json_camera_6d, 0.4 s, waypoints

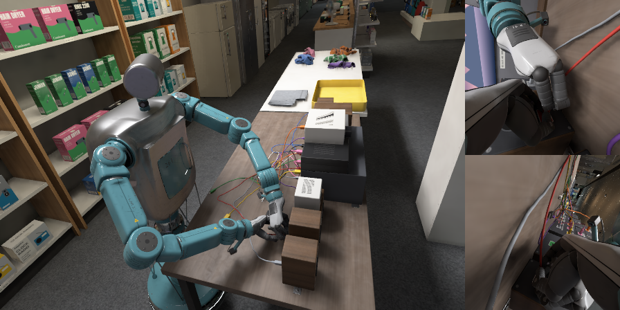R 182 292 1003, 91 41 -3, 27 -54 80, 0, tips 18 36 107, 19 54 109, 7 44 67. L 212 291 988, 66 73 18, 37 -52 77, 1, tips 22 -35 107, 18 -56 108, 6 -45 62. Base. Camera 830, -12 -84 -52
{"right": {"position": [0.182, 0.292, 1.003], "rotation": [-0.307, 0.739, 0.599, 0.268, -0.537, 0.800], "gripper": 0.000, "thumb": [0.018, 0.036, 0.107], "index": [0.019, 0.054, 0.109], "middle": [0.007, 0.044, 0.067]}, "left": {"position": [0.212, 0.291, 0.988], "rotation": [-0.654, 0.438, 0.617, 0.372, -0.524, 0.766], "gripper": 0.001, "thumb": [0.022, -0.035, 0.107], "index": [0.018, -0.056, 0.108], "middle": [0.006, -0.045, 0.062]}, "base": [0.000, 0.000, 0.000]}

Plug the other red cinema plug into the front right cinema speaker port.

{"right": {"position": [0.185, 0.291, 1.001], "rotation": [-0.305, 0.739, 0.600, 0.271, -0.537, 0.799], "gripper": 0.000, "thumb": [0.022, 0.064, 0.084], "index": [0.026, 0.026, 0.084], "middle": [0.007, 0.044, 0.063]}, "left": {"position": [0.213, 0.290, 0.988], "rotation": [-0.655, 0.439, 0.615, 0.371, -0.523, 0.768], "gripper": 0.003, "thumb": [0.022, -0.033, 0.107], "index": [0.018, -0.057, 0.108], "middle": [0.006, -0.044, 0.063]}, "base": [0.000, 0.000, 0.000]}
